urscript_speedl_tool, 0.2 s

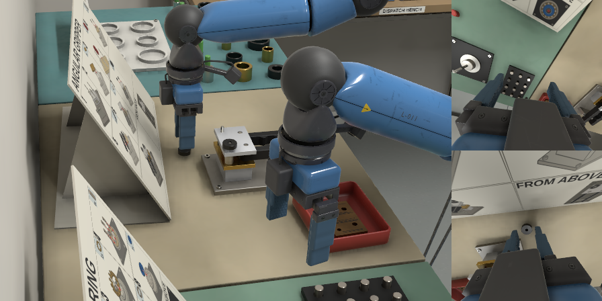R -51 729 1230, 0 100 0, -22 0 98, 35. L 116 607 789, 0 100 0, -45 0 89, 94. Base. Camera 770, 2 52 85, 100 -4 0

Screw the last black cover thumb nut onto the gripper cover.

speedl(in_tool([0.003, 0.001, 0.072, 0.00, 0.00, 0.00]), a=5) # right
rq_move(158) # right
speedl(in_tool([0.000, 0.000, 0.000, 0.00, 0.00, 0.00]), a=5) # left
rq_move(0) # left
set_base([0.000, 0.000, 0.00])
